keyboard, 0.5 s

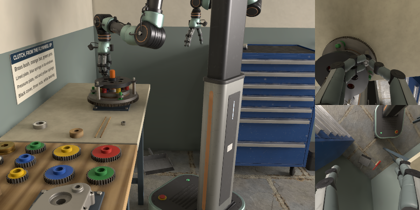R 228 228 1838, 0 100 0, -67 0 -74, 126, tips 0 -75 146, 12 74 147, -12 74 147. L -248 316 1410, 0 100 -3, 24 3 97, 5, tips 0 11 143, 12 -12 145, -12 -12 145. Base. Camera 455, 0 32 95, 100 -1 0

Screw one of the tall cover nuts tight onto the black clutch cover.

L> d2 s3 e61 x5 thumb 0 -10 -7 index 0 9 -5 middle 0 8 -4
